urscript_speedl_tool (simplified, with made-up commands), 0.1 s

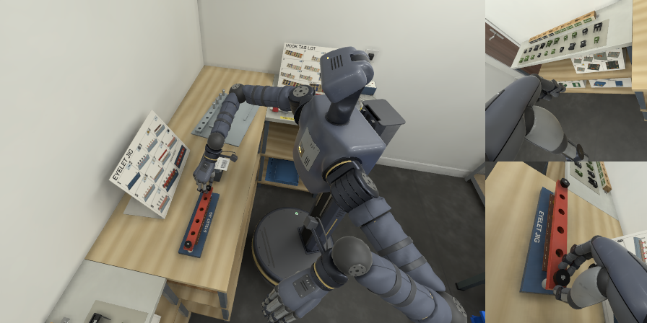R -134 909 626, 0 100 0, -52 0 -85, 23, tips 15 28 125, 24 67 125, 6 65 126, -10 40 66, -21 39 60. L 125 674 141, 0 100 0, 91 0 42, 96, tips 15 12 123, 21 -106 124, 4 -106 125, -13 -107 122, -28 -104 102. Base. Camera 990, 2 76 65, 100 -2 0

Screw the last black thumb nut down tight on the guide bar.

right: speedl(in_tool([0.000, 0.000, 0.000, 0.00, 0.00, 0.00]), a=5)
right: rq_move(240)
right: set_thumb([0.015, 0.122, -0.047])
right: set_index([-0.010, -0.061, -0.019])
right: set_middle([0.000, -0.059, -0.028])
right: set_ring([0.000, -0.001, -0.015])
right: set_little([0.004, 0.000, -0.015])
left: speedl(in_tool([0.000, 0.000, 0.000, 0.00, 0.00, 0.00]), a=5)
left: rq_move(0)
left: set_thumb([0.000, 0.000, 0.000])
left: set_index([0.000, 0.000, 0.000])
left: set_middle([0.000, 0.000, 0.000])
left: set_ring([0.000, 0.000, 0.000])
left: set_little([0.000, 0.000, 0.000])
set_base([0.000, 0.000, 0.00])
